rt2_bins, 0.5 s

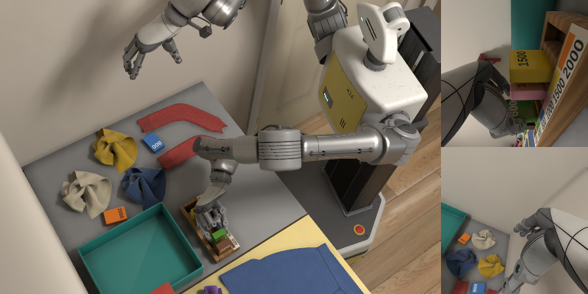R 677 -82 484, 0 0 -100, 100 0 0, 104, tips 9 -10 133, 25 112 135, 7 113 135, -11 113 131. L 607 231 64, -6 84 -55, -94 -23 -25, 24, tips 14 -21 134, 17 -73 136, 7 -49 68, -11 -46 60. Base. Camera 873 760 1504, -22 -47 -85, -94 34 6

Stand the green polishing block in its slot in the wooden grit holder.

0 128 128 128 128 128 128 0 128 128 128 128 128 128 128 128 128 128 128 128 129 128 121 129 130 128 234 128 128 128 128 128 128 128 128 128 128 128 128 128 128 128
